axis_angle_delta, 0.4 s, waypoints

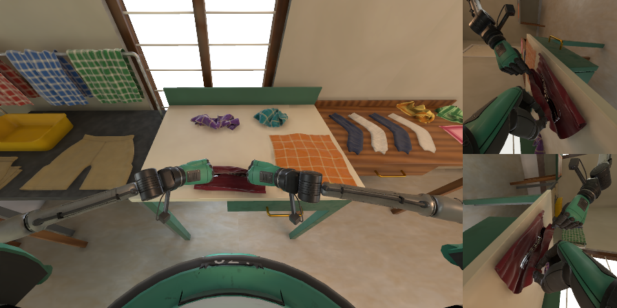R 410 -91 908, 73 -3 -68, 3 100 -1, 0, tips 16 40 122, 17 55 123, 7 45 63, -10 43 56, -22 42 51. L 412 98 913, 73 1 -68, -2 100 -1, 0, tips 16 -40 122, 17 -54 123, 6 -45 63, -10 -43 56, -22 -42 51. Base. Head 0 48. Camera 96 0 1392, 64 0 -77, 0 -100 0

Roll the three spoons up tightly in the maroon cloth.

right position: -1.2 -0.1 -1.7; rotation: 0.03 -1.00 -0.01 2.7; thumb: 0.0 1.1 -0.4; index: 0.2 -1.0 -0.4; middle: 0.0 0.0 0.1; ring: 0.0 0.0 0.0; little: 0.1 -0.1 0.1
left position: -1.1 0.0 -1.7; rotation: 0.11 -0.99 -0.02 3.2; thumb: 0.1 -1.0 -0.4; index: 0.2 1.0 -0.4; middle: 0.0 0.0 0.0; ring: 0.0 0.0 0.0; little: 0.1 0.1 0.1
base: 0.0 0.0 0.0
